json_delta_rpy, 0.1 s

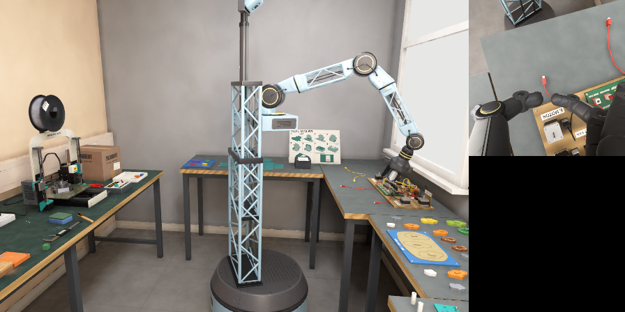R 614 -303 110, -29 29 -91, 64 77 3, 13, tips 0 -19 158, 30 125 157, 0 17 160, -30 122 159. Base. Camera -506 -1774 635, 19 96 -21, 98 -19 0

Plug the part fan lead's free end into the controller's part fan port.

{"arm": {"position": {"x": -2.7, "y": -0.4, "z": -10.0}, "rotation": {"roll": 3.8, "pitch": 1.8, "yaw": -1.1}}}
